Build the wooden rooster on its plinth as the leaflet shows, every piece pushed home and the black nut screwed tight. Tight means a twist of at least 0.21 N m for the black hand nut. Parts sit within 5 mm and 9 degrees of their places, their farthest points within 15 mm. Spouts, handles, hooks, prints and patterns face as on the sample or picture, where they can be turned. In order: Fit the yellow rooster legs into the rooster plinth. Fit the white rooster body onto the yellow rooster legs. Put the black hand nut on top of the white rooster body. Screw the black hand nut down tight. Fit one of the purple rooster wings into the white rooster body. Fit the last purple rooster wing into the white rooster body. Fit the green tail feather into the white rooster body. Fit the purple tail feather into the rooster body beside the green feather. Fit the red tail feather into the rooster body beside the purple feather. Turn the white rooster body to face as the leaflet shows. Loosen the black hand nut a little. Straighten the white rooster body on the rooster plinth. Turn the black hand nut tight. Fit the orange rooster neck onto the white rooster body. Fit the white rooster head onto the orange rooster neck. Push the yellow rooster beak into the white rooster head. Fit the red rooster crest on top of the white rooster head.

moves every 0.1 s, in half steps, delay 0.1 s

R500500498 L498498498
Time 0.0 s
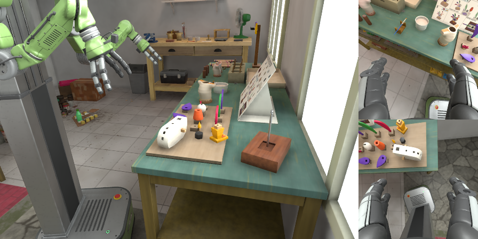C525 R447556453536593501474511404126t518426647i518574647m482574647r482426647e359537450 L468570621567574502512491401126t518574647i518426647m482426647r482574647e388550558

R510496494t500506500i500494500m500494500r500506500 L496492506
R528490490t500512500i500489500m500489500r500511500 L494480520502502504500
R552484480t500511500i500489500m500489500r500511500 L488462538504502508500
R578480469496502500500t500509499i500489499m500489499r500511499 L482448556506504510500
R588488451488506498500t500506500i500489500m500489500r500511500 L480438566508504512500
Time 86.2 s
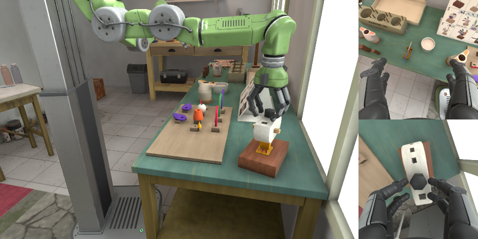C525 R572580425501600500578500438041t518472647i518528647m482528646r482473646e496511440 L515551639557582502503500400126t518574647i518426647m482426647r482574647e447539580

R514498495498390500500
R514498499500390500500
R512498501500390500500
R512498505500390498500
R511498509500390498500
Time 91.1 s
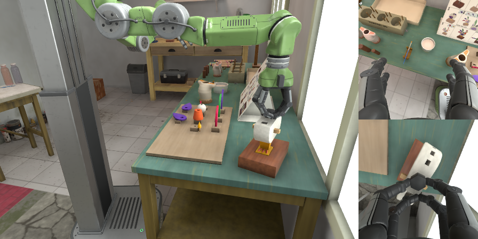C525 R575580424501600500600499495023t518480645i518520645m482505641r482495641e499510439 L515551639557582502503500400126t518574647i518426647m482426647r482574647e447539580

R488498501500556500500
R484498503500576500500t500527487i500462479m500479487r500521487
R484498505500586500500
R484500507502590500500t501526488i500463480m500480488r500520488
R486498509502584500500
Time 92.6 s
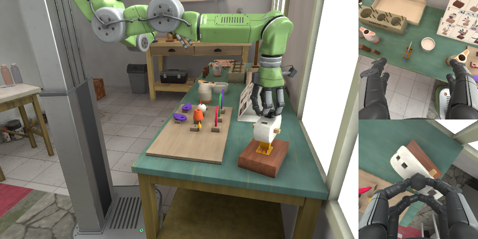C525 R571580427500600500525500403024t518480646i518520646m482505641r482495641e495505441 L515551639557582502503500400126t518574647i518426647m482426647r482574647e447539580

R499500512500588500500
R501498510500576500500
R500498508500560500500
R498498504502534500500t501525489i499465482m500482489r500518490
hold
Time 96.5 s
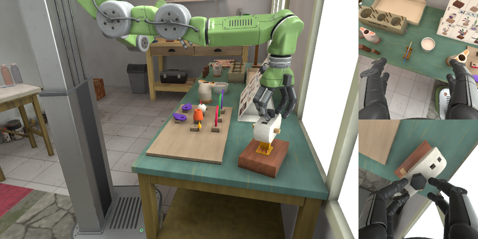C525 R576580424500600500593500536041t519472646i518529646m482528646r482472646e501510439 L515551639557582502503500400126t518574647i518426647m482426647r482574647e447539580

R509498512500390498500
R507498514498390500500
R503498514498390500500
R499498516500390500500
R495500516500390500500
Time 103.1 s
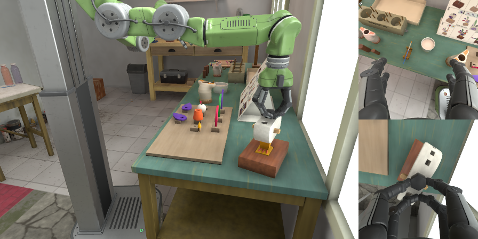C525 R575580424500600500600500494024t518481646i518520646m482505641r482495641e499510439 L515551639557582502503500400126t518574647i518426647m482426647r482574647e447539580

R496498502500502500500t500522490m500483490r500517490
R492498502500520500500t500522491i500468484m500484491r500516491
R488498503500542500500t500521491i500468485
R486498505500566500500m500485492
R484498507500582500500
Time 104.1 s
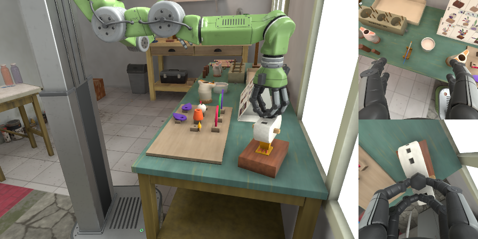C525 R571580426500600500558500418024t518481646i518520646m482505641r482495641e495508440 L515551639557582502503500400126t518574647i518426647m482426647r482574647e447539580

R494500502502512500500
Rt501520492m500486493
R496498500500500500500
Rr500514492e496544502
Ri499470486e496544502
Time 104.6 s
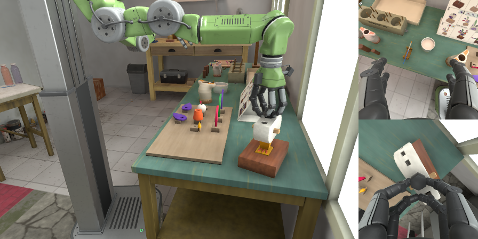C525 R571580427500600500544500410024t518480646i518520646m482506642r482495641e495507441 L515551639557582502503500400126t518574647i518426647m482426647r482574647e447539580

hold
hold
R494498504500520500500
R494498506500546500500t500519492i499471486m500487493r500513493
R495498510500568500500
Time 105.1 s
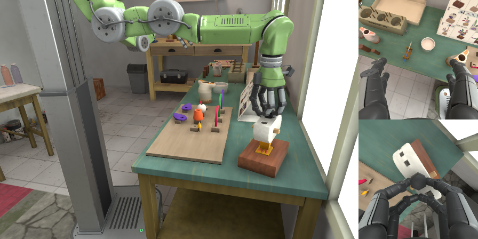C525 R571580427500600500535500406024t519481646i518520646m482506642r482495641e495507441 L515551639557582502503500400126t518574647i518426647m482426647r482574647e447539580

R495498514500582498500
R497498514500590498500
R499498514502590500500
R501498512502578500500
R500498508500560500500
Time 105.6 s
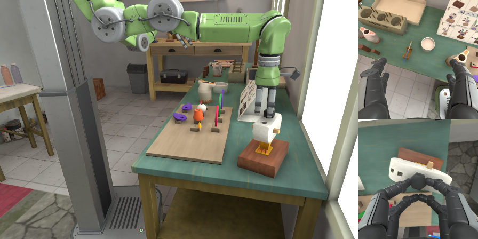C525 R571580430500600500464500407024t517480646i518521646m482506642r482495641e495505442 L515551639557582502503500400126t518574647i518426647m482426647r482574647e447539580

R500498504500536500500
hold
Ri499470486
hold
Ri499470486
Ri499470486
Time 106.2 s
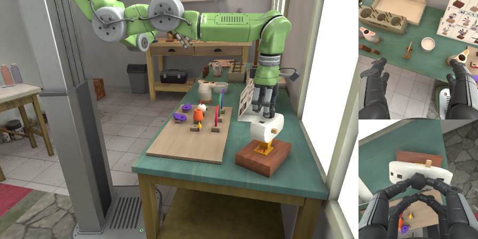C525 R571580431500600500445500416024t517480646i518520646m482506642r482495641e495505443 L515551639557582502503500400126t518574647i518426647m482426647r482574647e447539580

Ri498470486
R498498496i498470486
Ri498470486
Ri498470486
Ri498470486
Ri498470486
Rt501510497i499484495m500493497r500507497
Rt500501500i500499500m500499500r500501500
Rt500499500i500501500m500501500r500499500
Rt500499500i500502500m500501500r500499500
R498500498500502500500t500499499m500502499r500498499
Rt500498500i500503500m500502500r500498500
Rt501493499i500507500m500514502r500485502
Rt501492500i500506500m500517504r500483504
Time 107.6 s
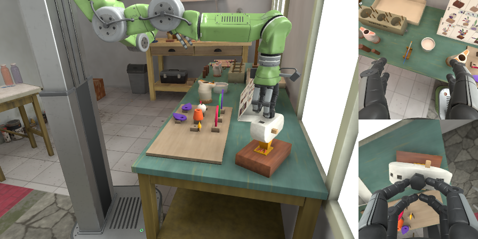C525 R571580431500600500445500417031t517476647i518523646m482508642r482492642e495504443 L515551639557582502503500400126t518574647i518426647m482426647r482574647e447539580

Rt501495500i500503500m500516504r500484504
Rt501500500m500510502r500490502
Rm500505501r500495501
Rt500502500
Rr500498500
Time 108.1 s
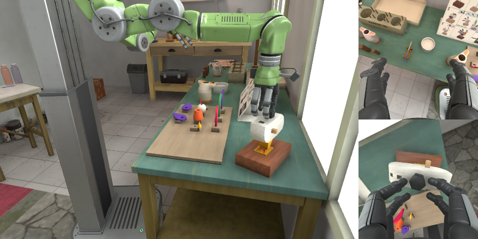C525 R571580431500600500444500417042t519471646i518528646m482526646r482474646e495504443 L515551639557582502503500400126t518574647i518426647m482426647r482574647e447539580

Rm500501500
R496498496500484500500r500499500
R494498492500454500500
R493498488500422500500
R495498484500396498500
R497498482500384500500
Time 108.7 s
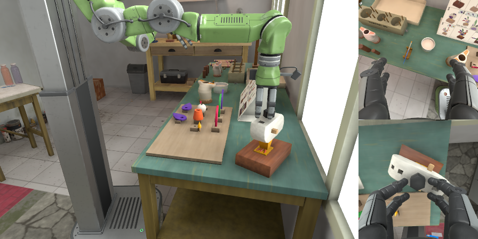C525 R571580430500600500481500402041t518472646i518528646m482528646r482472646e495506442 L515551639557582502503500400126t518574647i518426647m482426647r482574647e447539580

R499498482500380500500
R505498482500378500500
R507498484500376500500
R511498487500382500500
R512498491500386498500
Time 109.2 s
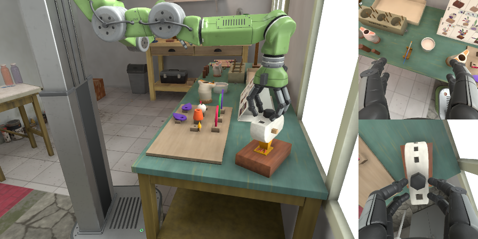C525 R572580425500600500578500438041t518472646i518528646m482528646r482472646e496509440 L515551639557582502503500400126t518574647i518426647m482426647r482574647e447539580

R512498493500390498500
R512498497500394500500
R514498499500394500500
R514498503500394498500
R512500507500394498500
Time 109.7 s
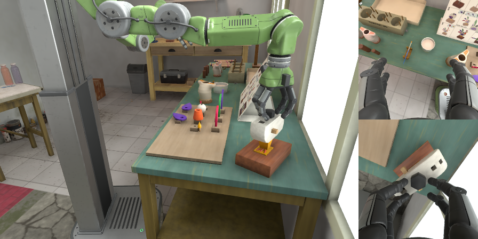C525 R576580425500600500595500530041t518472646i518528646m482528646r482472646e500510439 L515551639557582502503500400126t518574647i518426647m482426647r482574647e447539580

R511498509498394500500
R507498510498402500500t500505500i500495500m500495500r500505500
R505496510500418500500t500511500i500489500m500490500r500510500
R500498508500444500500t500504499i500494499m500494499r500506499
R498498502500474498500t500515495i500477492m500478492r500522492
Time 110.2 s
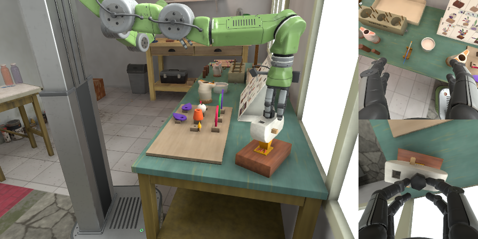C525 R579580427500600500542500591028t518478647i518522647m482522646r482478646e503510440 L515551639557582502503500400126t518574647i518426647m482426647r482574647e447539580

R496500500t500527486i500462479m500463480r500537480
Rt500535481i500454470m500457472r500543472
Rt500533482m500471481r500529481
Rt500534481i500453470m500471481r500529481
Rt500534482
hold
Rt500533482i500454471m500472481r500528481
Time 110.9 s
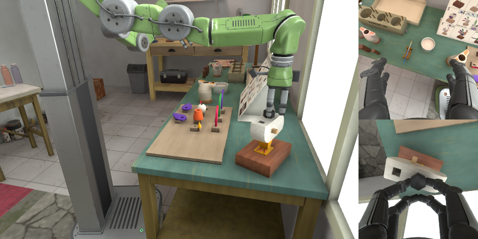C525 R579580427501600500536500593023t518481645i518520645m482505641r482495641e502511440 L515551639557582502503500400126t518574647i518426647m482426647r482574647e447539580

Rt500531483i500455472m500473482r500527482
Rt500530485i500456474m500474484r500526484
R496496500i500457475m500475484r500525484
hold
Rt500529486i500458476m500476485r500524485
hold
Rt500528486i500459477m500477485r500523485
R496496500500502500500t500528487i500460478m500478486r500522486
R496496498500512500500
R494498496500526500500r500522487
R494498494500538500500m500478487
R492498494502548500500t501527487i500461479m500479487r500521487
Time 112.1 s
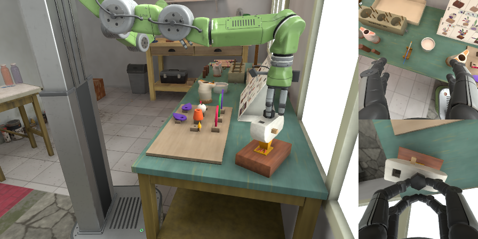C525 R579580427501600500544500590024t517481646i518520646m482505641r482495641e502511440 L515551639557582502503500400126t518574647i518426647m482426647r482574647e447539580

R492498494502552500500
R492498494500554500500t502526488i500462480m500480488r500520488
R492500492500554500500
R492500492500554500500
R490500495500554500500
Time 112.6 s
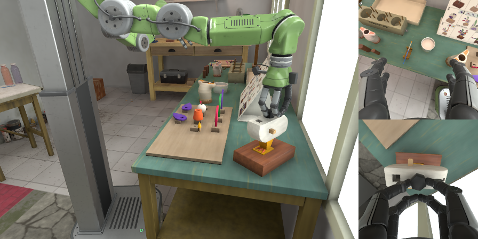C525 R578580426501600500578500563024t517480646i518520646m482505641r482495641e501510440 L515551639557582502503500400126t518574647i518426647m482426647r482574647e447539580

R488500497500554500500i499463480
R488500497502554500500
R490500497502554500500i499463481m500481489r500519489
R490500497500554500500i499463481
R490500499500554500500i498463480
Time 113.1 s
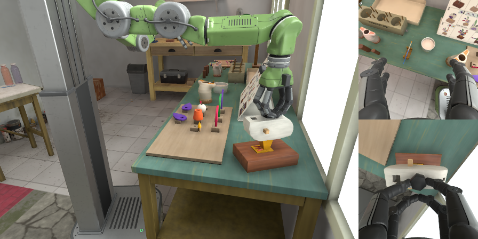C525 R576580425500600500598500521024t517480646i518520646m482505641r482495641e500509439 L515551639557582502503500400126t518574647i518426647m482426647r482574647e447539580

R488500499500554500500i498463480
R488500499500554500500i498463481
R490500501500556500500i498463481
R490500503500554500500i498463480
R492500502500546500500i498463481
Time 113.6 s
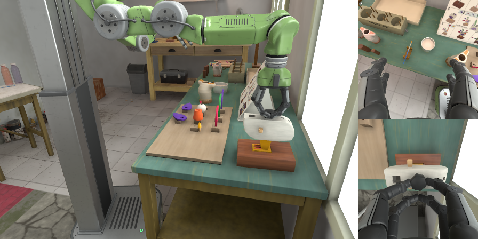C525 R573580425500600500597500475024t517480646i518520646m482505641r482495641e498508439 L515551639557582502503500400126t518574647i518426647m482426647r482574647e447539580

R492500500500536500500i498463481
R494500498500522500500i497463481
Ri497463481
Ri497463481
Ri497463481
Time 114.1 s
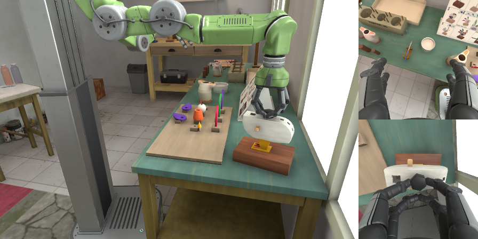C525 R572580425500600500588500452024t517480646i518520646m482505641r482495641e497507440 L515551639557582502503500400126t518574647i518426647m482426647r482574647e447539580

R498500498500504500500i497463481
R496500500500512500500i497463481
R494500500500522500500i497463481
R492500500500534500500i497463481
R490500503500540500500i496463481
R490500503500536500500i496462480
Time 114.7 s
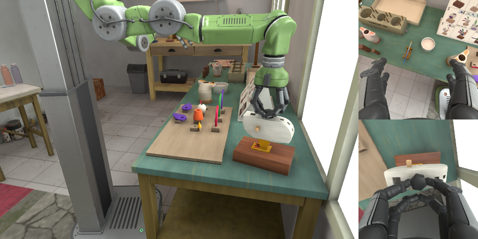C525 R572580425500600500581500441025t517480646i518521646m482505641r482495641e496507440 L515551639557582502503500400126t518574647i518426647m482426647r482574647e447539580

R492500502500530500500i496462481
Rt502525488i496462480
R498500500500508500500i496462480
Ri496463480
Ri496463480
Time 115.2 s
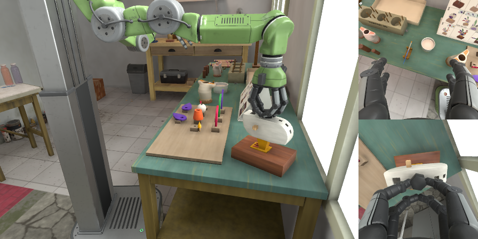C525 R571580426500600500568500427025t517480646i518521646m482505641r482495641e495506440 L515551639557582502503500400126t518574647i518426647m482426647r482574647e447539580

R498500498500504500500i495462480
R496500500500510500500i495462480
R494500500500516500500i495462480
R494500500500520500500i495462480
R492500500500520500500i495462480
Ri495462480
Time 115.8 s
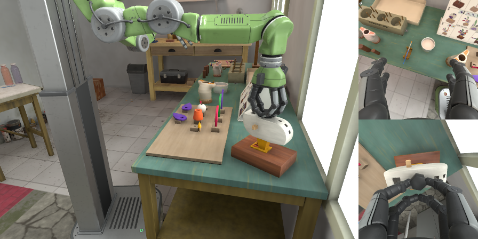C525 R570580426500600500562500422025t517480646i518521646m482505641r482495641e495506441 L515551639557582502503500400126t518574647i518426647m482426647r482574647e447539580

Ri495462480
R498500500502504500500i495462480
Ri494462480
Ri494462480
Rt501520492i497470487m500485492r500515492
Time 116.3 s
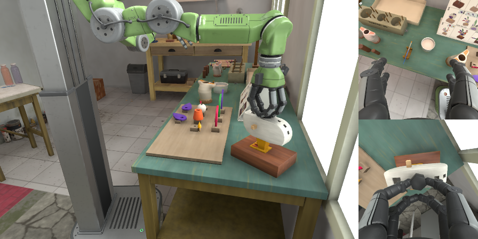C525 R570580426500600500558500419025t517480646i518521646m482505641r482495641e494506440 L515551639557582502503500400126t518574647i518426647m482426647r482574647e447539580

R496498500500502500500t501507498i498489497m500495498r500505498
R496496500500500500500t500499500i500500501m500501500r500499500
Rt500499500i500501500
Rt500498500i500501500m500501500r500499500e496528502
R496498498t500498500i500501499m500502500r500498500
R496498498t500494500i500504499m500508501r500492501
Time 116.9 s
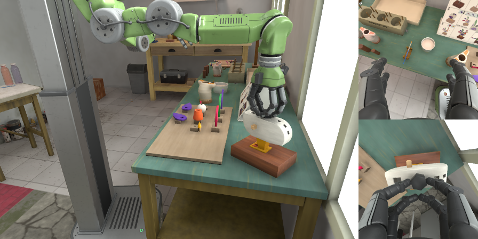C525 R570580427500600500559500419030t517478646i518524647m482507642r482493642e494507441 L515551639557582502503500400126t518574647i518426647m482426647r482574647e447539580

Rt501492500i500508499m500517503r500483503e498512500
R498494498t501494500i500508500m500518504r500482504
R498482498i500504500m500515503r500486503
R498462498i500500501m500509502r500492502
R496440500r500495501
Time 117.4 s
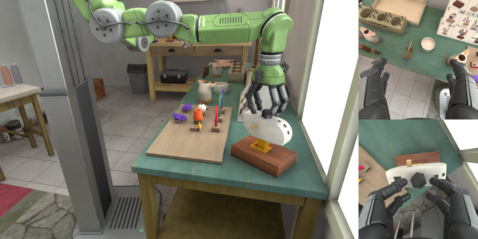C525 R570577426500600500559500419045t518470646i518531646m482526645r482474645e494508441 L515551639557582502503500400126t518574647i518426647m482426647r482574647e447539580

R496424500i500499500r500497501
R498410500
R498402498t501497500i500503499m500504500r500496500
R496398498t501491500i500509500m500510500r500491500
R496402498r500491500
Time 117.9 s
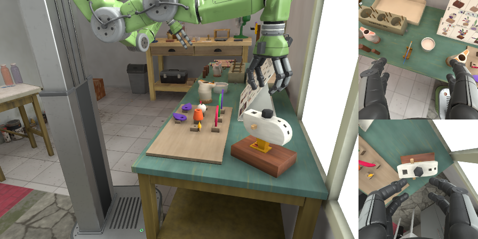C525 R570556427501600500559500419047t518469646i518531646m482531646r482469646e493498441 L515551639557582502503500400126t518574647i518426647m482426647r482574647e447539580

R498422498
R498446498
R496472498
hold
hold
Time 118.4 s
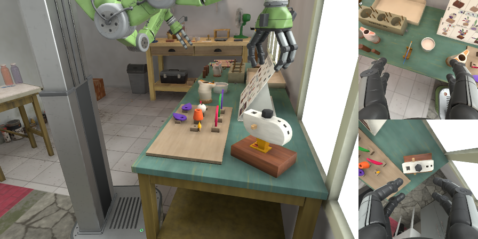C525 R569541426501600500559500419062t519461646i518539647m482539646r482461646e494489440 L515551639557582502503500400126t518574647i518426647m482426647r482574647e447539580

R498500500
R498500500
R498508500e502514500 L498506498e502508500
R496522498e502528500 L498522498e502524500
R496540498e502542500 L498538498e502540500
R498550498e502548500 L498548500e500548500
R498558500e502556500 L498558500e500552498
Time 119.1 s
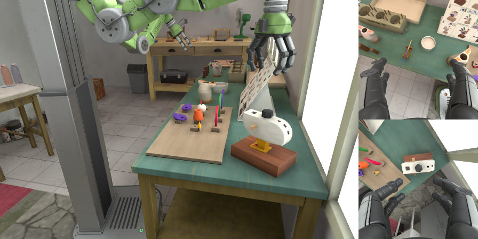C525 R569545426500600500559500419062t519461646i518539647m482539646r482461646e494494440 L515555639557582502503500400126t518574647i518426647m482426647r482574647e447544580

R498552500e502552500 L498554498e500552498
R498548498e502550500 L498550498e500550500
R498544498e502546500 L498544498e502546500
R496544498e502544500 L496542498e502544502
R498538498e502540500 L498538498e502542502
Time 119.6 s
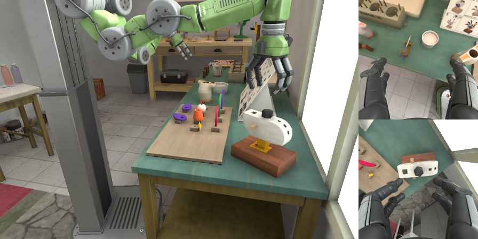C525 R569559426500600500559500419062t519461646i518539647m482539646r482461646e494508440 L515570639557582501503500400126t518574647i518426647m482426647r482574647e446557580

R498530498e502536500 L498530500e504538504
R498514500 L498514500e504524506
Le502510502
hold
hold
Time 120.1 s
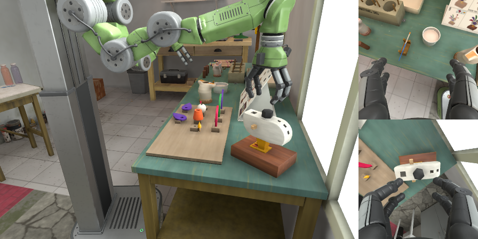C525 R570565427500600500559500419062t519461646i518539647m482539646r482461646e494515441 L515576639557582502503500400126t518574647i518426647m482426647r482574647e447564580

L498500498
hold
R491504511500498500500
R482510529500494500500e485528515 Le502498500
R467518556500490500500e475552527 Le500496500
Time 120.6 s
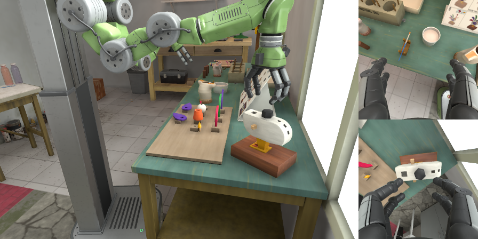C525 R569566428500600500559500419062t519461646i518539647m482539646r482461646e494515441 L515576639557582502503500400126t518574647i518426647m482426647r482574647e447564580

R458522576500488500500
R451526589500486500500
R449528593500484500500
R447530595500482502500
R447530595502482502500
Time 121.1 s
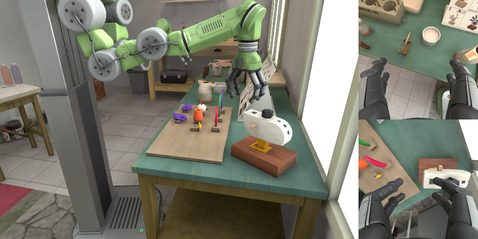C525 R558573449501600500569499427062t519461646i518539647m482539646r482461646e483526450 L515576639557582502503500400126t518574647i518426647m482426647r482574647e447564580

R447530595502484502500
R447530593502484502500
R449530593500484502500
R449530593500484502500
R449530595502484500500
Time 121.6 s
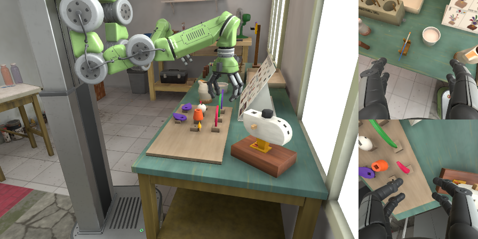C525 R544581474500600499579499439062t519461646i518539647m482539646r482461646e470532459 L515576639557582502503500400126t518574647i518426647m482426647r482574647e447564580

R449530595502484500500
R447530593500482502500
R447530593500482502500
R449530593502484500500
R449530593502484500500
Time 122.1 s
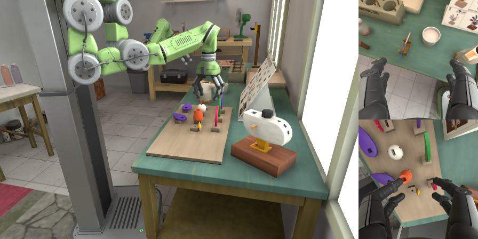C525 R531588499500600499587499451062t519461646i518539647m482539646r482461646e462537467 L515576639557582502503500400126t518574647i518426647m482426647r482574647e447564580

R449530593502484502500
R449530593502484502500
R449532593502484500500
R449532591502484500500
R451538587502484500500
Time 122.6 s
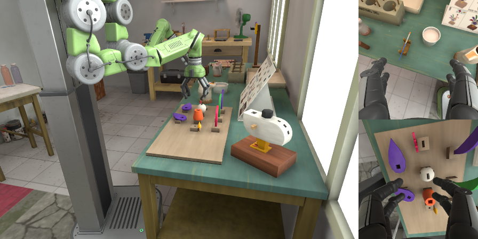C525 R519597524500600499593500465062t519461646i518539647m482539646r482461646e459539475 L515576639557582502503500400126t518574647i518426647m482426647r482574647e447564580

R454542583502486500500
R465542560502490500500
R478536535502494500500
R489524515502496500500
hold
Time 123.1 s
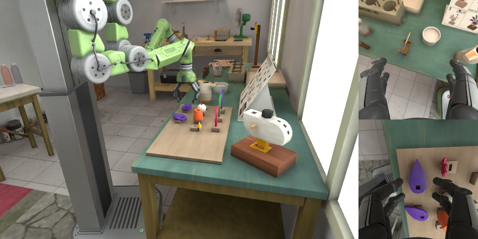C525 R510607540500600499596500474062t519461646i518539647m482539646r482461646e458543483 L515576639557582501503500400126t518574647i518426647m482426647r482574647e447564580

Re504546504
Re504544504
Re504544504
hold
R500500498
R500500496
R500500496
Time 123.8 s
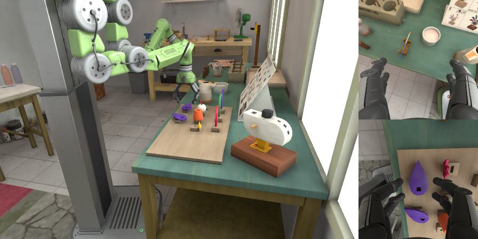C525 R510608541500600500597500474062t519461646i518539647m482539646r482461646e458543483 L515576639557582501503500400126t518574647i518426647m482426647r482574647e447564580

Re504544504
hold
hold
R498514498
R496532498t500503500i500497500m500497500r500503500
R496540498t500508500i500492500m500492500r500508500
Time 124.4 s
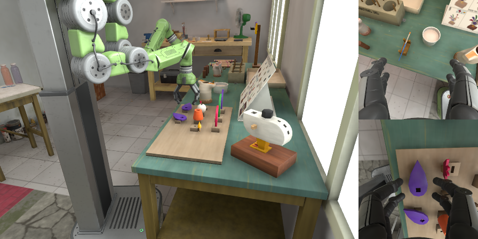C525 R510610540500600500597500474062t519461646i518539647m482539646r482461646e458544483 L515576639557582501503500400126t518574647i518426647m482426647r482574647e447564580

R498534498500500500500t500512500i500488500m500488500r500512500
R498520498t500512500i500488500m500488500r500512500
Rt500510500i500489500m500489500r500511500
R498500498t500501500i500496499m500495499r500505499
Rt500506498i500487496m500485496r500515496
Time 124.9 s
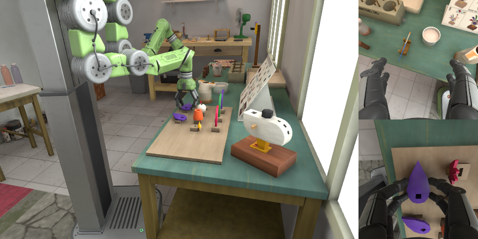C525 R510616540500600500597500474039t519473647i518528647m482530647r482470647e458547483 L515576639557582502503500400126t518574647i518426647m482426647r482574647e447564580

Rt500513495i500478492m500476492r500524492
Rt500515495i500478492m500476492r500525491
hold
hold
R500480496t499513495
R502460492502504500500r500524492
